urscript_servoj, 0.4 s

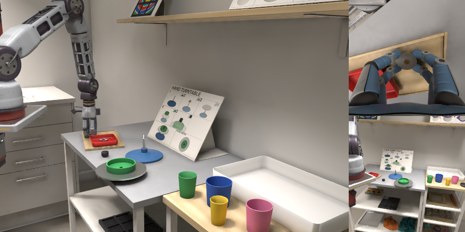R joints -57 52 119 1 9 -35, 440 386 22, 0 0 -100, -3 100 0, 22, tips 19 -19 145, 18 19 145, -18 19 145, -18 -19 145. Torso joints 551. Base. Camera 779 -1285 523, 5 97 -24, 100 -5 1
servoj([-0.9973, 0.9156, 2.0683, 0.0124, 0.1589, -0.6190])
rq_move(210)
set_thumb([0.019, -0.019, 0.145])
set_index([0.018, 0.019, 0.145])
set_middle([-0.018, 0.019, 0.145])
set_ring([-0.018, -0.019, 0.145])
set_torso([0.551])
set_base([0.000, 0.000, 0.0000])

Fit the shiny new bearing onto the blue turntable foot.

servoj([-0.9917, 0.7981, 2.1065, 0.0094, 0.2378, -0.5866])
rq_move(240)
set_thumb([0.018, -0.009, 0.142])
set_index([0.018, 0.003, 0.139])
set_middle([-0.018, 0.004, 0.140])
set_ring([-0.018, -0.004, 0.139])
